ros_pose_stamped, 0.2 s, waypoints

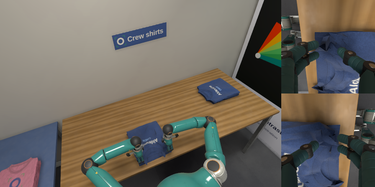R 416 -114 65, 3 0 -100, -100 0 -3, 34, tips 0 -26 145, 12 25 147, -12 25 146. L 418 114 69, 4 0 -100, 100 0 4, 34, tips 0 26 145, 12 -25 146, -12 -25 146. Base. Camera -124 170 1185, 72 -18 -67, -34 -93 -11
right_pose: {position: {x: 0.4159, y: -0.1135, z: 0.0655}, orientation: {x: -0.707, y: 0.707, z: -0.010, w: 0.012}}
right_gripper: {position: 0.0342}
right_thumb: {thumb_x: 0.0000, thumb_y: -0.0262, thumb_z: 0.1454}
right_index: {index_x: 0.0115, index_y: 0.0249, index_z: 0.1470}
right_middle: {middle_x: -0.0115, middle_y: 0.0252, middle_z: 0.1464}
left_pose: {position: {x: 0.4183, y: 0.1138, z: 0.0685}, orientation: {x: 0.708, y: 0.706, z: 0.015, w: 0.013}}
left_gripper: {position: 0.0336}
left_thumb: {thumb_x: 0.0000, thumb_y: 0.0260, thumb_z: 0.1453}
left_index: {index_x: 0.0115, index_y: -0.0249, index_z: 0.1462}
left_middle: {middle_x: -0.0115, middle_y: -0.0246, middle_z: 0.1465}
base: {forward: 0.0000, left: 0.0000, turn_left: 0.000}

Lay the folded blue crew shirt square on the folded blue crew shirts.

right_pose: {position: {x: 0.4169, y: -0.1174, z: 0.0521}, orientation: {x: -0.707, y: 0.707, z: -0.020, w: 0.024}}
right_gripper: {position: 0.0344}
right_thumb: {thumb_x: 0.0000, thumb_y: -0.0265, thumb_z: 0.1453}
right_index: {index_x: 0.0115, index_y: 0.0251, index_z: 0.1471}
right_middle: {middle_x: -0.0115, middle_y: 0.0259, middle_z: 0.1466}
left_pose: {position: {x: 0.4187, y: 0.1158, z: 0.0544}, orientation: {x: 0.708, y: 0.705, z: 0.027, w: 0.024}}
left_gripper: {position: 0.0342}
left_thumb: {thumb_x: 0.0000, thumb_y: 0.0263, thumb_z: 0.1453}
left_index: {index_x: 0.0115, index_y: -0.0249, index_z: 0.1463}
left_middle: {middle_x: -0.0115, middle_y: -0.0251, middle_z: 0.1466}
